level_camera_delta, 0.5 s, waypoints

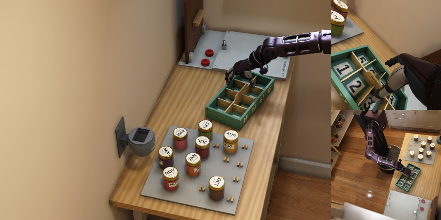R 226 1309 1620, -2 100 2, -95 -3 31, 81, tips 12 -10 103, 20 85 105, 5 89 105, -8 34 58, -18 32 53. Base. Camera 1417, -3 66 75, 100 4 0

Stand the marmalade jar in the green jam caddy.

R481495465500500500486t500510501i500493500m500488500r500500497l500500497 B500500500
